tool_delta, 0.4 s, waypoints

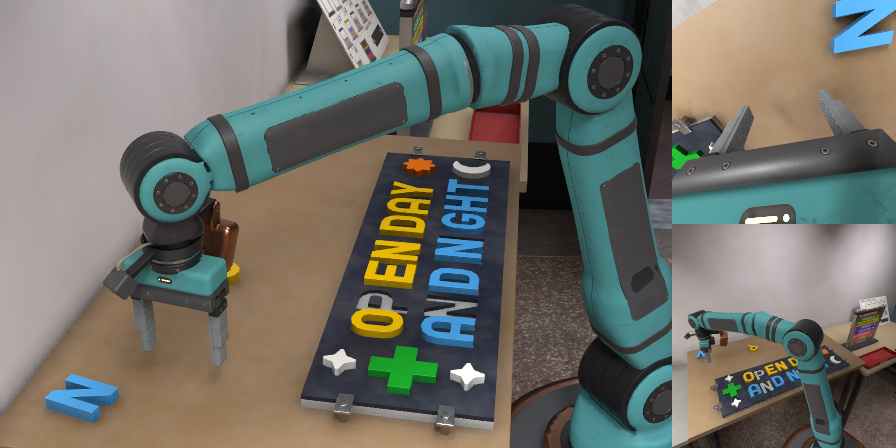R -186 647 905, 1 100 0, -94 1 35, 84. Base. Camera 718, 0 47 88, 100 0 0

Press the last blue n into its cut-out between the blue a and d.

R539604526499500506500 B500500500
